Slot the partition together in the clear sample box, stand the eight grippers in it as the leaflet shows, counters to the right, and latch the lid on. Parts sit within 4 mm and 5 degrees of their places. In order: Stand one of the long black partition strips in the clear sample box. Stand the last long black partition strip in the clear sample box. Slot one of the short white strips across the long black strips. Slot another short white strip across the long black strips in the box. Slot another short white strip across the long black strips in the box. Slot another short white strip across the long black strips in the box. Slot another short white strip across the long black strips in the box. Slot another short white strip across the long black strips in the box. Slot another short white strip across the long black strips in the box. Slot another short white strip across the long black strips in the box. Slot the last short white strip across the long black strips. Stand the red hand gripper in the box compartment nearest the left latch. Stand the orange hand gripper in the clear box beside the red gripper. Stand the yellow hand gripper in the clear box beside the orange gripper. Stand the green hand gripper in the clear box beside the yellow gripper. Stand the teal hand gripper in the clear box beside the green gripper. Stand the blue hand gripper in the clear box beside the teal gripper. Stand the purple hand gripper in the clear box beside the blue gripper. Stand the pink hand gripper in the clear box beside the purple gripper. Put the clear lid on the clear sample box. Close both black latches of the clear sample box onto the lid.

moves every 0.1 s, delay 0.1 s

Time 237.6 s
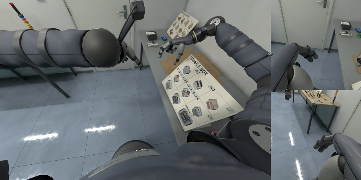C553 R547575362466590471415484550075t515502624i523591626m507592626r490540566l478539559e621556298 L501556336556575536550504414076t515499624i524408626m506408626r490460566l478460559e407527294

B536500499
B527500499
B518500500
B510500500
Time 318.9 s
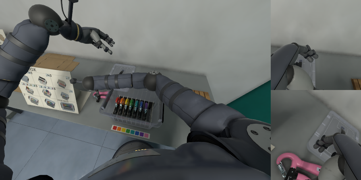C553 R436632351486599501507500600074t515502625i524592626m506591626r490541566l478539560e522577322 L471556359571571500508492401075t515498624i524408625m506408625r490460566l479461560e387558283

hold
hold
hold
Re499488504
R500500500e497475507
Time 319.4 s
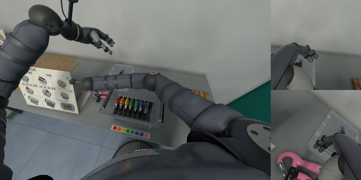C553 R436632351487599501507500600074t515502625i524592626m506591626r490541566l478539560e521577322 L471556358571571500508492401075t515498624i524408625m506408625r490460566l479461560e387558283

Re495470507
Re493470505 L500500500
Re491470503
Re491468501
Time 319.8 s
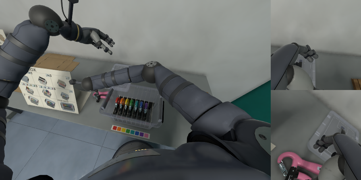C553 R435632351486599502507499600074t515502625i524592626m506591626r490541566l478539560e518562324 L471556359571571500508492401075t515498624i524408625m506408625r490460566l479461560e387558283

Re491469499
Re493478498
hold
hold
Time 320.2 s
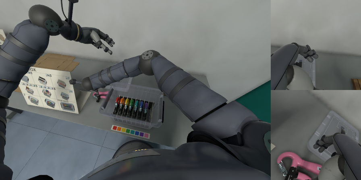C553 R436632351486599501507500600074t515502625i524592626m506591626r490541566l478539560e515553324 L471556359571571500507492401075t515498624i524408625m506408625r490460566l479461560e387558283

hold
R502508500499503500500
R504516501499506500500e500521498
R504523501499508501500e503534497
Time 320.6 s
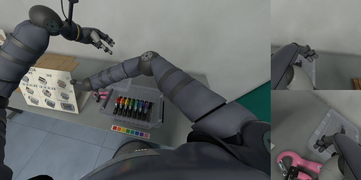C553 R436636351486599501511501599074t515502625i524592626m506591626r490541566l478539560e515558324 L471557359571571500508492401075t515498624i524408625m506408625r490460566l479461560e387558283

R505527501499508501500e503537495
R504526500499505500500e501534493
R501522500500502500500e501526493
R500517500e500519494
